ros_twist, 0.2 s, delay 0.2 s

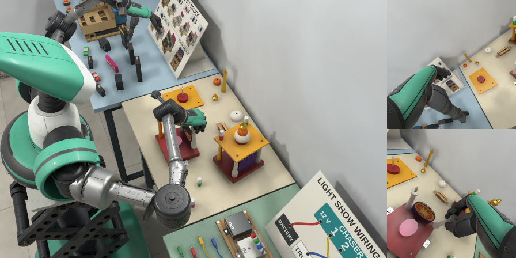R 483 -64 155, 4 0 -100, 98 20 4, 5, tips 15 35 124, 24 54 126, 6 57 125, -10 43 56, -22 42 51. L 437 299 343, 0 0 -100, -100 0 0, 96, tips 15 12 123, 21 -106 124, 4 -106 125, -13 -107 122, -28 -104 102. Base. Camera 126 -907 1265, 25 59 -77, 92 -39 0

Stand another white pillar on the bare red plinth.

right_twist: {linear: {x: 0.000, y: 0.000, z: 0.000}, angular: {x: 0.00, y: 0.00, z: 0.00}}
right_gripper: {position: 0.000}
right_thumb: {thumb_x: 0.000, thumb_y: 0.000, thumb_z: 0.000}
right_index: {index_x: 0.000, index_y: 0.000, index_z: 0.000}
right_middle: {middle_x: 0.000, middle_y: 0.000, middle_z: 0.000}
right_ring: {ring_x: 0.000, ring_y: 0.000, ring_z: 0.000}
right_little: {little_x: 0.000, little_y: 0.000, little_z: 0.000}
left_twist: {linear: {x: 0.000, y: 0.000, z: 0.000}, angular: {x: 0.00, y: 0.00, z: 0.00}}
left_gripper: {position: 0.096}
left_thumb: {thumb_x: 0.000, thumb_y: 0.000, thumb_z: 0.000}
left_index: {index_x: 0.000, index_y: 0.000, index_z: 0.000}
left_middle: {middle_x: 0.000, middle_y: 0.000, middle_z: 0.000}
left_ring: {ring_x: 0.000, ring_y: 0.000, ring_z: 0.000}
left_little: {little_x: 0.000, little_y: 0.000, little_z: 0.000}
cmd_vel: {linear: {x: 0.000, y: 0.000}, angular: {z: 0.00}}
